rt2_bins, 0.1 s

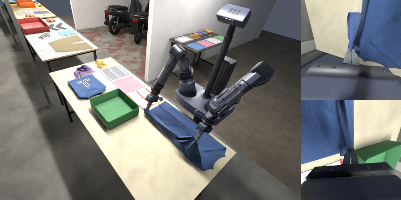R 438 -243 92, 44 0 -90, 90 0 44, 3. L 441 249 206, 37 0 -93, -93 0 -37, 2. Base. Camera 1135 508 1045, -53 -55 -64, -76 64 8

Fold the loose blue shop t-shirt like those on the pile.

0 129 128 128 128 128 128 255 128 128 128 128 128 128 255 128 128 128
